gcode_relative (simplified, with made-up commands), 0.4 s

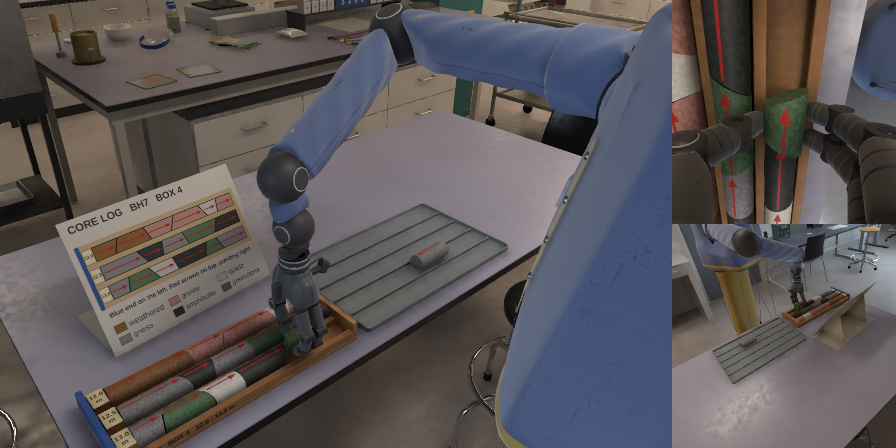R 609 -85 66, 3 -1 -100, -94 35 -3, 36, tips 0 -29 176, 15 28 178, -15 29 178. Base. Camera 102 650 857, 42 -75 -51, -87 -49 0

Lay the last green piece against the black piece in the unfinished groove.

G91 G1 X0.9 Y4.6 Z-12.1 A-0.3 B-0.8 C0.0 S20.9
